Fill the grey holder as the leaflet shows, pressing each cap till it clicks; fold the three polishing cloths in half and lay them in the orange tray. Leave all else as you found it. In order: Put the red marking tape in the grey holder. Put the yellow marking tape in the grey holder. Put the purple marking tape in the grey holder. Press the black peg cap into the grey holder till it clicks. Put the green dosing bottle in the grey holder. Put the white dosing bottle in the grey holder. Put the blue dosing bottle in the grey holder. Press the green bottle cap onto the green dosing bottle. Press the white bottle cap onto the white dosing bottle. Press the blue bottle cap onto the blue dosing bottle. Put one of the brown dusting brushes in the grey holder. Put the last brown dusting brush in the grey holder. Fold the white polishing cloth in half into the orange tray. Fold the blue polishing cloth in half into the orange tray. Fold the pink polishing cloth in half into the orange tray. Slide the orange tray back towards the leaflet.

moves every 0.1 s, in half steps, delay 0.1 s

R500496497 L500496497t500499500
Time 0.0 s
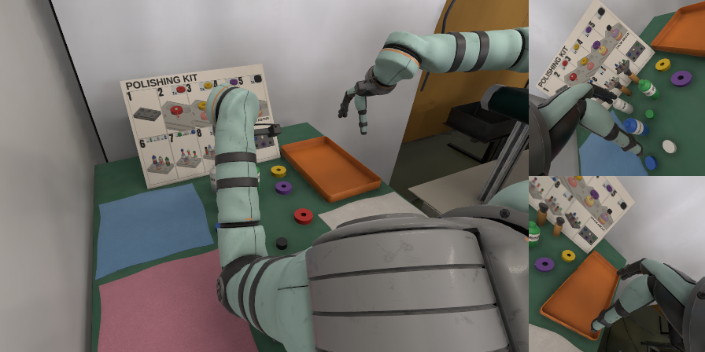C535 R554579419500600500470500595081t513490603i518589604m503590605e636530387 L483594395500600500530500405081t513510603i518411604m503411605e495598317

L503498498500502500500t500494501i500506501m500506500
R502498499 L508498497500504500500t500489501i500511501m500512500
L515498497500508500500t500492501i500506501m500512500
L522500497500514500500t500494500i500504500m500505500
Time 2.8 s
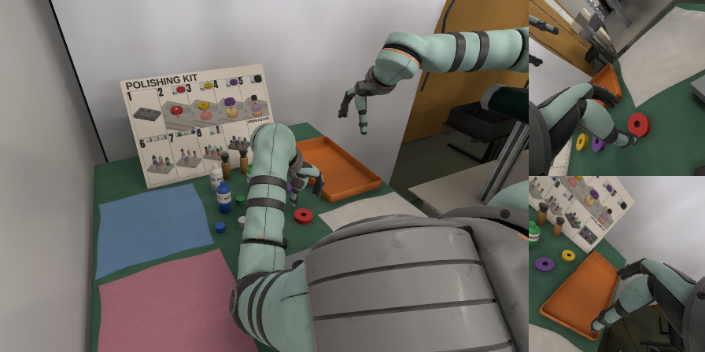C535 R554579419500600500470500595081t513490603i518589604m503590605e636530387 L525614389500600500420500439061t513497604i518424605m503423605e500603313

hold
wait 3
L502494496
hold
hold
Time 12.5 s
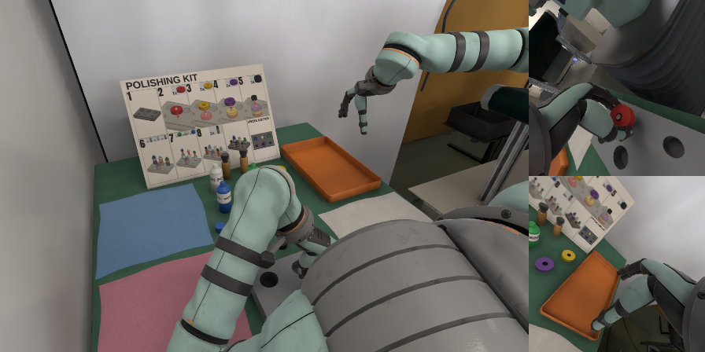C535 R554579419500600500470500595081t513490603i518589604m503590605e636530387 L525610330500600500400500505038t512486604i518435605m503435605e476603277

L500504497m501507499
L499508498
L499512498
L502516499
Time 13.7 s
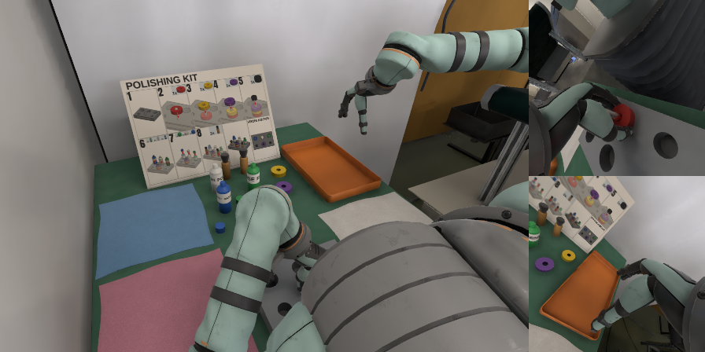C535 R554579419500600500470500595081t513490603i518589604m503590605e636530387 L525620330500600500400500505038t512485604i518435605m504434605e482607272

hold
hold
Lt502486497i499510498m500506499
Lt500495500i500503500m500502500
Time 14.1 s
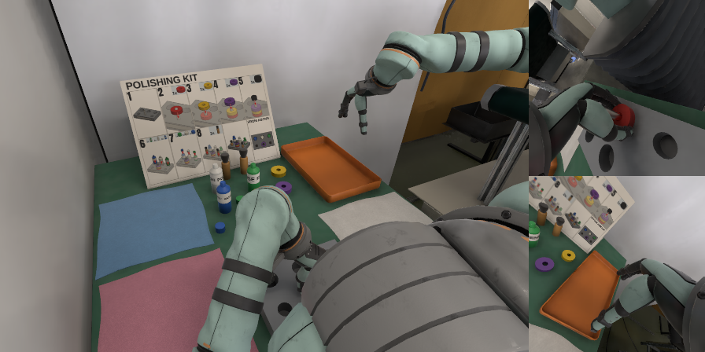C535 R554579419500600500470500595081t513490603i518589604m503590605e636530387 L525620330500600500400500504038t513486604i518435605m504434605e483608272

Lt500501500i500499500m500499500
Lt500501500i500499500m500499500
Lt500502500i500498500m500498500
Lt500502500i500498500m500498500
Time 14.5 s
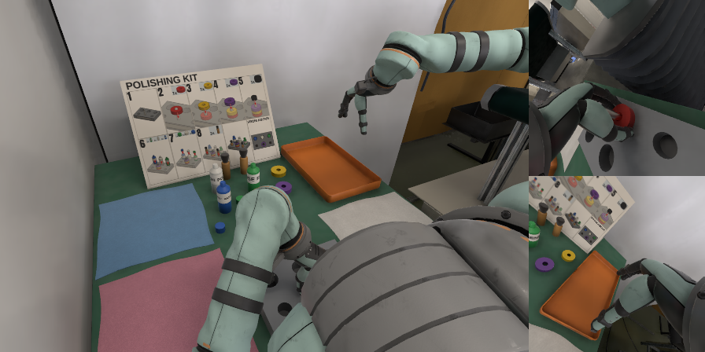C535 R554579419500600500470500595081t513490603i518589604m503590605e636530387 L525620330500600500400500505042t512487604i518433605m503432606e483608272

L502498499t500506500i500495500m500494500
Lt500509500i500492500m500492500
Lm500494500
hold
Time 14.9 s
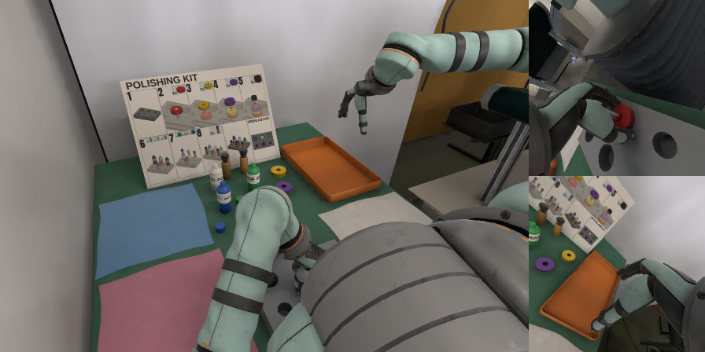C535 R554579419500600500470500595081t513490603i518589604m503590605e636530387 L525620330500600500400500505055t512494604i518427606m503426606e483608272

hold
hold
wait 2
L502490499
L500480497
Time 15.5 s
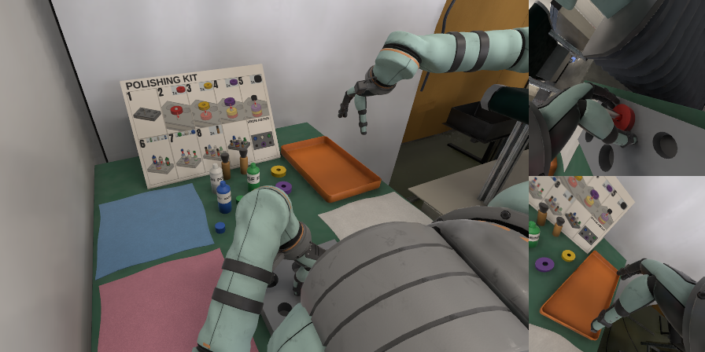C535 R554579419500600500470500595081t513490603i518589604m503590605e636530387 L525619330500600500400500504060t512497604i518424606m503424606e483607272

L500466497
L502454499
L502438499
L500428503500498500500e456460545
